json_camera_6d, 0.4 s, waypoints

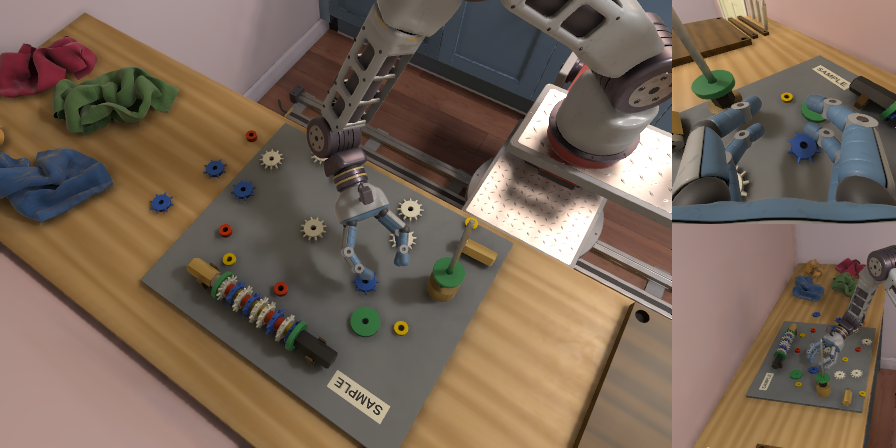R 84 74 833, 35 94 -4, -93 34 -15, 48, tips 18 -32 147, 18 32 146, -18 32 147, -18 -33 146. Base. Camera 853, -4 -47 -88
{"arm": {"position": [0.084, 0.074, 0.833], "rotation": [0.125, -0.091, -0.988, -0.929, 0.340, -0.149], "gripper": 0.048, "thumb": [0.018, -0.032, 0.147], "index": [0.018, 0.032, 0.146], "middle": [-0.018, 0.032, 0.147], "ring": [-0.018, -0.033, 0.146]}, "base": [0.000, 0.000, 0.000]}

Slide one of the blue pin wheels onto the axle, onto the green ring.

{"arm": {"position": [0.055, 0.087, 0.840], "rotation": [0.131, -0.092, -0.987, -0.927, 0.342, -0.155], "gripper": 0.047, "thumb": [0.018, -0.030, 0.147], "index": [0.018, 0.032, 0.147], "middle": [-0.018, 0.032, 0.147], "ring": [-0.018, -0.031, 0.147]}, "base": [0.000, 0.000, 0.000]}
